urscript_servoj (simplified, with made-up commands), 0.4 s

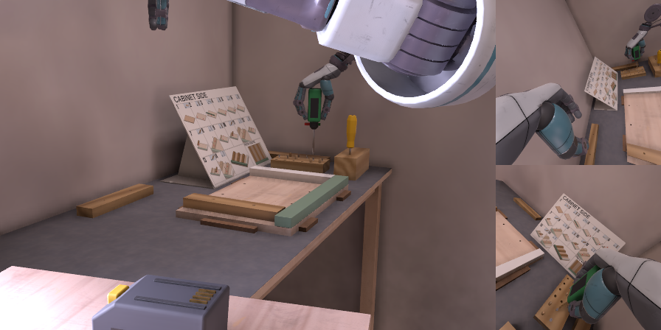R joints 116 49 -100 68 114 -51 -33, 898 -346 1040, 0 0 -100, 72 69 0, 36, tips 22 28 153, 31 83 155, 7 85 155. L joints 144 59 -102 101 97 -68 19, 733 278 1313, 0 1 -100, -91 41 0, 46, tips 21 -25 153, 29 -91 154, 6 -92 155. Torso joints 485. Base. Camera -450 855 1259, 80 -56 -21, -57 -82 0
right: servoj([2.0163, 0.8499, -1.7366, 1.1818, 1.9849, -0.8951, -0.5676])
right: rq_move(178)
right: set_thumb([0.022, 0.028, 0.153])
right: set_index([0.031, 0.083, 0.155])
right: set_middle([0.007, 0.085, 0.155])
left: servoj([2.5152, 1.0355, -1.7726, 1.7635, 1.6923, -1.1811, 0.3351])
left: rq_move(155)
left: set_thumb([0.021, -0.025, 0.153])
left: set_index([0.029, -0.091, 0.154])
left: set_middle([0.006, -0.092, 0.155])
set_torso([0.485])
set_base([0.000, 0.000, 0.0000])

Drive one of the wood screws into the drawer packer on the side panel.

right: servoj([2.0055, 0.8494, -1.7344, 1.1852, 1.9791, -0.8845, -0.5656])
right: rq_move(210)
right: set_thumb([0.025, 0.062, 0.143])
right: set_index([0.030, 0.061, 0.147])
right: set_middle([0.006, 0.073, 0.151])
left: set_thumb([0.022, -0.024, 0.153])
set_base([0.000, 0.000, 0.0001])
